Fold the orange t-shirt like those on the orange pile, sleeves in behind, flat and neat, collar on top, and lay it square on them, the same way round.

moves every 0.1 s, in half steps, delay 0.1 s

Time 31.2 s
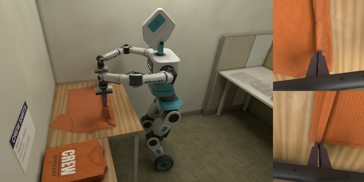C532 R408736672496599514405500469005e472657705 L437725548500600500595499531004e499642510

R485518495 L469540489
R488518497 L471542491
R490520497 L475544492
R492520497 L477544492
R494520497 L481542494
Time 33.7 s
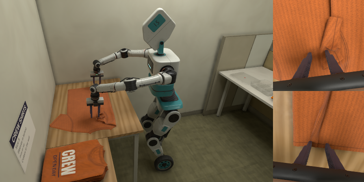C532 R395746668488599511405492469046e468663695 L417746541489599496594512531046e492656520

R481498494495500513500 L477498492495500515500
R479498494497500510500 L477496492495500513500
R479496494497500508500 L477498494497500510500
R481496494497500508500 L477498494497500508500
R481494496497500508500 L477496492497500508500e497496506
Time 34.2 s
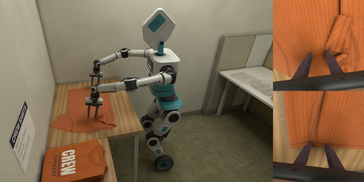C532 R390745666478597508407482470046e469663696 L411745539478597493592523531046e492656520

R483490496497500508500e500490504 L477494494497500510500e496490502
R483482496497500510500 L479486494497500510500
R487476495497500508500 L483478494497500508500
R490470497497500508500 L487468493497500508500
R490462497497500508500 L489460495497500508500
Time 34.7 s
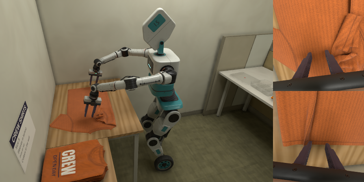C532 R386739665470595505408473470046e469660699 L406740537470595490590532530046e493652519

R494452497499500508500 L492450497497500508500
R496448496499498508500 L496446498499500508500
R498448498497500506500 L498444498499500506500
R500448500498500504500 L498446500498500504500
R500458500 L500458500
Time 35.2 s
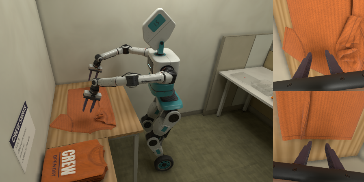C532 R385725664464593503411466470046e471654704 L404725537463592488588539529046e495643516

R500472502 L500474500
R500488500500500500500 L500488500
L500496502
hold
hold
R504504502500500498497 L506502501502494500500
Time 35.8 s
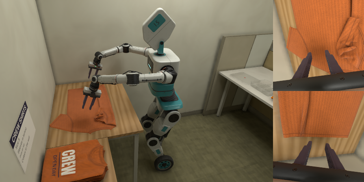C532 R385722665464593503411466470046e472652704 L404722537463592488587539529046e496642515

R510508503499500494494 L512504501506486499500
R515512505497500492500 L514504503508482499500
R516512502497498492490 L514504503508480499500
R517512504499498490500 L516504502508478499500
R517512504499500490496 L518504502508478497500
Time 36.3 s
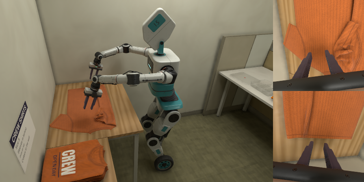C532 R388724665469595501409471470036e472653705 L408723538465593488582536544046e497641514

R517514504499500490500 L518504502508478497500
R519514504499500490496 L519504504508476499500
R519514504499498490500 L520504504510476499500
R521514506499498488496 L520504504510476497497
R521516506499500488500 L521504506510474497500
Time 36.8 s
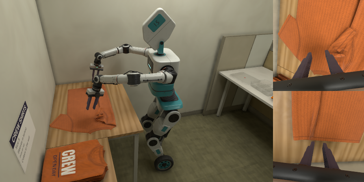C532 R393728667479598500407480470024e472655705 L413724539470595489570530564046e498640512

R519516504499500488495 L523504506510472499500
R520514504499498488500 L522504504510472499500
R520514504499498490496 L522506504510474497500e506492495
R521516506499500488500 L523506506512474497500
R521516506499500488500 L521504506512472499500
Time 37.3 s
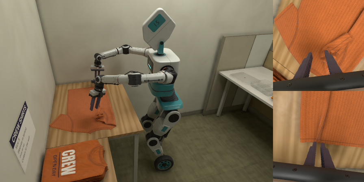C532 R399732668490599499405490469015e471657704 L419725540474596490552522583043e499639510

R516516502499500492500 L519508504510472499500
R513520505500500496496 L516512502508472499497
R509522505 L517514504506472499497
R508524503 L515512505506472499500
R506522503 L514512503506472501500
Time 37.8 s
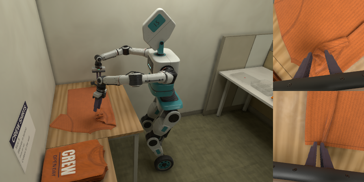C532 R402738669495600498405495469011e472659705 L424728541477597492527515595043e500639509

R504520502 L514514503508472501500
R506520501 L512512501508472499500
R506518501500500500503 L514512501506474499500
R502514502 L514512503506474499500
R500510500 L512512503506476499500
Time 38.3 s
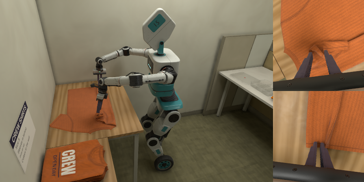C532 R404743670495600498405495469011e473661706 L428731542479597492501508600040e501640507

R500512500 L512512503506476501500
R500512500500500500495 L512512503506476501500
R500512500 L510510503506478499500
R500512500 L510510503504480500497
R500512500 L510508503504482500497
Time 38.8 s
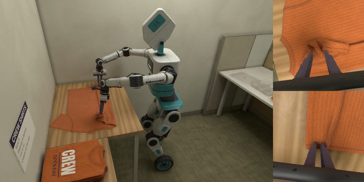C532 R404746670495600498405495469014e472663705 L431734543480598493478502598040e502641506

R500510500500500500492 L508506503504484500500
R500506500 L504504502504490500500e500492502
R500504500500500500507
hold
hold
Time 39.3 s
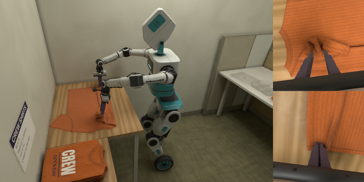C532 R404748670495600498405495469002e472663705 L433735543481598494469500595037e502640506

R500502500
R500502500500500500497 L500500500
hold
hold
R498502498500500500510
R494502499500500500520
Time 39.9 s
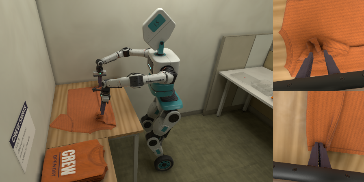C532 R404748670495600498405494469001e472663705 L433735543481598494469500595037e502640506

R492502497
R494504497500500500517
R494504499
R494502499500500500507
R492502497
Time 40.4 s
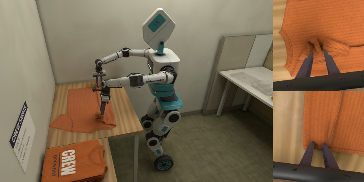C532 R402748669495600498405494469035e471664702 L433735543481598494469500595037e502640506

R492504497500500500507
R492502497
R494502499500500500507
R492504497
R492504497500498500507
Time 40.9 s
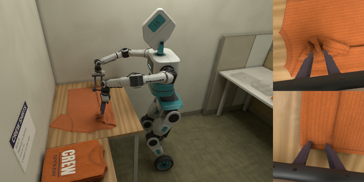C532 R400748668495600499405495469049e470664699 L433735543481598494469500595037e502640506

R492502497
R492502499500500500507
R492502497
R492502497500500502507
R492502499
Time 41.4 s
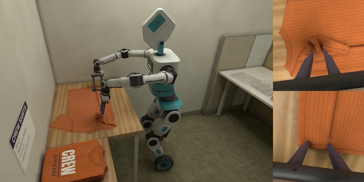C532 R398747668495600499405495469070e469664696 L433735543481598494469500595037e502640506

R492502499498500500506
R492502497
R492504497
hold
hold
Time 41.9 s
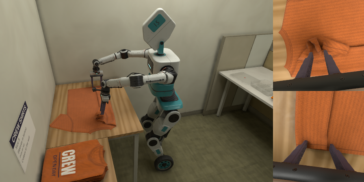C532 R396747667496600498405495469077e468665693 L433735543481598494469500595037e502640506

hold
hold
R498484498
R496466498500502502497
R496464498498506502500
R498472496496512502494
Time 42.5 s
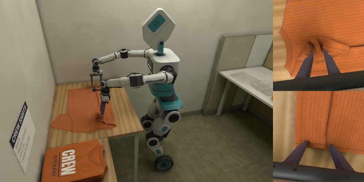C532 R395743667495600498405495470077e468662695 L433736543481598494469500595037e502640506

R498482496496518504500
R495486494496522504497
R495486494496524504500
R497486492494524505497
R497486492494524505500
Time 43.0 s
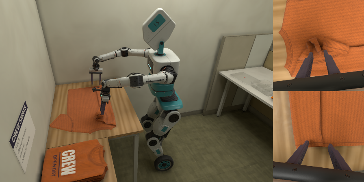C532 R395738665490599496401490489064e469660699 L433735543481598494469500595037e502640506

R495486494494526505496
R495486494495526507500
R497486492495526507496
R497484492494528505500e505486512
R495486492494528505497
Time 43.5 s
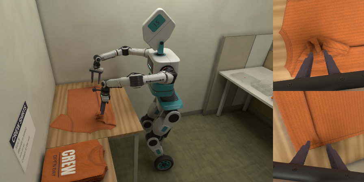C532 R394734663484599494402485515056e471658702 L433735543481598494469500595037e502640506

R495488492492528505500
R495490494492528503497
R493490495490528503500
R493492493490528503497
R493494495490528503500
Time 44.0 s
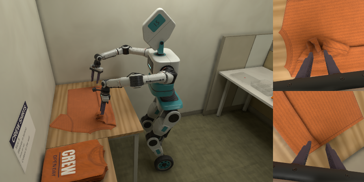C532 R392731662478597492411484542047e472657704 L433735543481598494469500595037e502640506

R493494493490528501500
R493494493490528501500
R493492493490528503495
R493494495490528503500
R494494497490526503500
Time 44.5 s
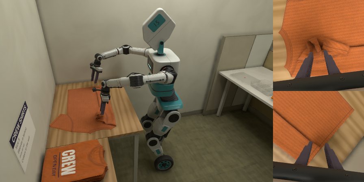C532 R390729660474596489426487566042e472657706 L433735543481598494469500595037e502640506

R495494494492526501500
R493494495492526501495
R493494495490524503500
R494494497490524503500
R496494496492524501500
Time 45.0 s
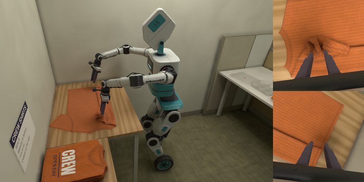C532 R389727659469594488445493583037e473657707 L433735543481598494469500595037e502640506

R495494494492522501496
R495494494494520503500
R496496496494520503500
R496496496494518501500
R496496496494516501500
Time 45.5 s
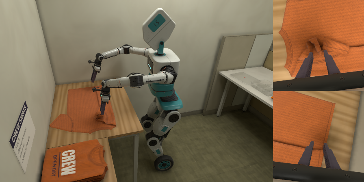C532 R387726657465593488463498593033e473657707 L433735543481598494469500595037e502640506

R498498498496510500500
hold
hold
hold
L502500500
L506500501 B502500500
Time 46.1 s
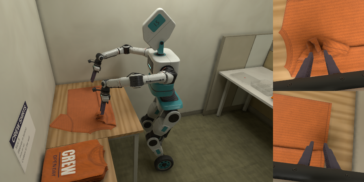C532 R387726657465593488469500595033e473657707 L433735543481598494469500595037e502640506

L508500501 B504500500
R498500500 L510500501 B506500500
L512500503 B507500500
L516500502 B508500500
L520502504 B510500500
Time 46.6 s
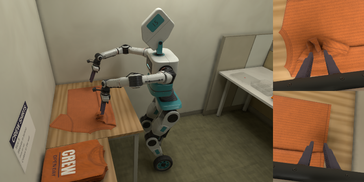C532 R384725656465593488469500595033e470657706 L433735543481598494469500595037e500639504

L522500504 B511500500
L522500504 B512500500
L526500503 B513500500
L529500505 B514500500
L529500505 B515500500
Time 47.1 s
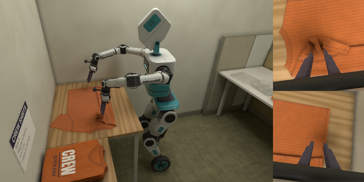C532 R377725655465593488469500595033e463657705 L433735543480598494469500595037e496638500

L529500505 B515500500
L531502505 B516500500
L533502507 B516500500
L533500507 B516500500
L533500505 B516500500
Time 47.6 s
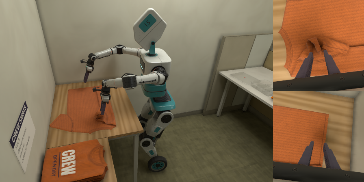C532 R368726654465593488469500595033e454657703 L433736543480598494469500595037e490637496

L533500505 B516500500
L531500505 B516500500
L529500505 B515500500
L529500505 B514500500
L527500505 B514500500
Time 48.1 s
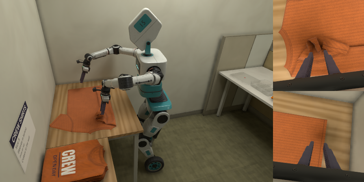C532 R360726652465593488469500595033e446657702 L433735543480598494469500595037e485636492

L527500505 B513500500
L522500504 B512500500
L520500504e504492500 B510500501
L519500504 B509500501
L516500502 B508500500
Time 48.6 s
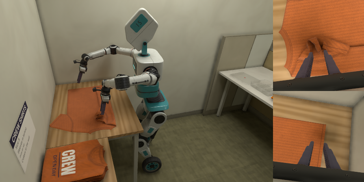C532 R353726651465593488469500595033e439657701 L433735543480598494469500595037e480635489

L512500501 B507500499
L510500501 B505500500
L508500501 B503500500
hold
hold
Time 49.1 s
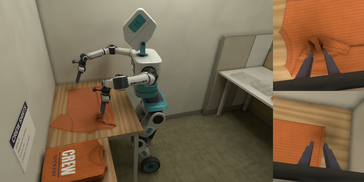C532 R351725650465593488469500595033e437657700 L433736543481598494469500595037e478635488

hold
L500510502498500504497
L500518502497500506500e494520499
L500524504497500508500e494530497
L498524504497500510494e494530497
L500522504497500510500e494522499
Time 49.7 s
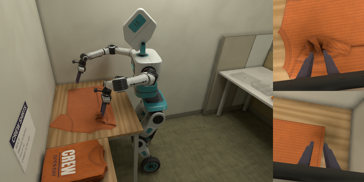C532 R351726650465593488469500595033e437657700 L433740543476597492469500595028e477640488

L500520504497500508500e490516505
L500516502498500504500e494510503
L500512500500500502500e498506500
L500512500
L500512500
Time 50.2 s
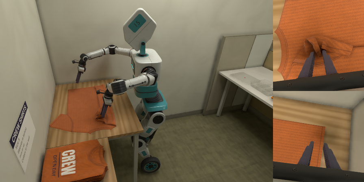C532 R351725650465593488469500595033e437657700 L433744544471595490469500595028e475644489

L498510500
L500508500
hold
L500502500
L500502500500500500490
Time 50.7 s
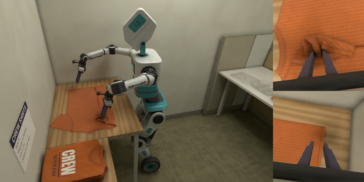C532 R351725650465593488469500595033e437657700 L433746544470595490469500595028e475645489

L500500502500500500490
L500500502500500500490
hold
hold
L500500500500500500503
L500500500500500500495
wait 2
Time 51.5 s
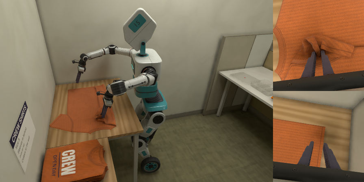C532 R351725650465593488469500595033e437657700 L433746544470595490469500595021e475645489

hold
hold
hold
L500500500500500500494
L500500500500500500494
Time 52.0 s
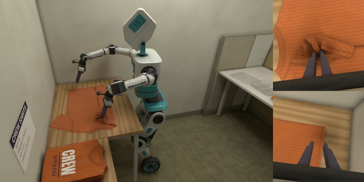C532 R351725650465593488469500595033e437657700 L433746544470595490469500595004e475645489

L500500500500500500495
hold
hold
hold
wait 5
L498492498502500496500
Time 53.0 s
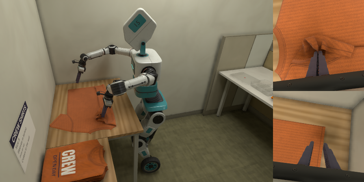C532 R351725650465593488469500595033e437657700 L433746544470595490469500595003e475645489

L494482499501500494500
L492474499503500492500
L492474497503500492500
L489474495503500490500
L485474495503500488500
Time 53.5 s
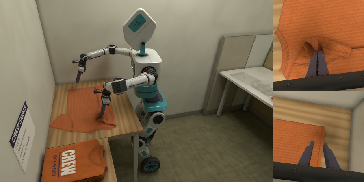C532 R351725650465593488469500595033e437657700 L431740544478597493469500595003e476641489

L481478496505500485500
L479480494505500485500
L477478492505500485500
L475478492504500483500
L473486493506500481500
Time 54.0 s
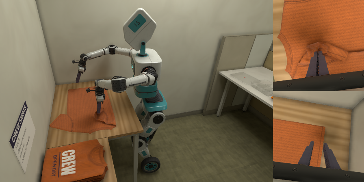C532 R351725650465593488469500595033e437657700 L425734542493600497469500595003e475639490

L471496493506498481500
L471502491506498481500
L471502491506500481500
L469502491506500481500
L469506491506500481500
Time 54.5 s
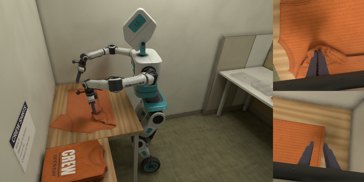C532 R351725650465593488469500595033e437657700 L417733540512599504469500595003e468644497

L475514492506500481500
L477518492506500481500
L479520494504500483500
L481520494505500485500
L485522495505500487500
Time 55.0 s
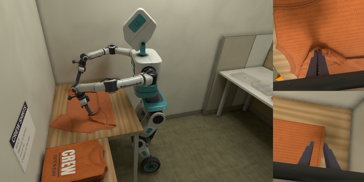C532 R351725651465593488469500595033e437657700 L411738538529595510469500595003e459653508

L490524497503500488500
L492524497503500490500
L494520497503498492500
L498512498501500494500
hold
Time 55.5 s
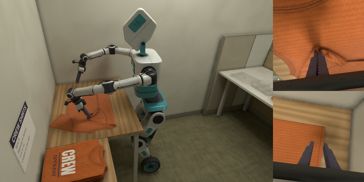C532 R351725650465593488469500595033e437657700 L409744537539591513469500595003e455661519

hold
hold
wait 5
L500500500500500500513
hold
hold
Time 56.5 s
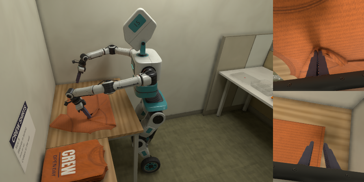C532 R351725650465593488469500595033e437657700 L409744537539591513469500595009e455661519

hold
L500502500500500500514
hold
L500500500
hold
L498494500498498502500
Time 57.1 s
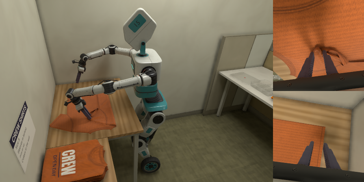C532 R351725650465593488469500595033e437657700 L409744537539591513469500595030e455661519

L496482500497494506500
L496472500493492511500
L500472504491488513500
L505476508491482515496
L509480513491478515500e520458460
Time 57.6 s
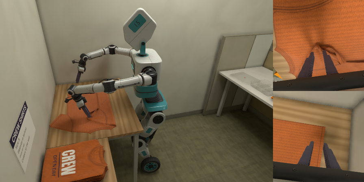C532 R351725650465593488469500595033e437657700 L409738538529595510461502592030e459652509

L512484515491478513494e523458468
L514486517491478513500
L514488517491476513500
L512488515491478513500
L512488515493480511496
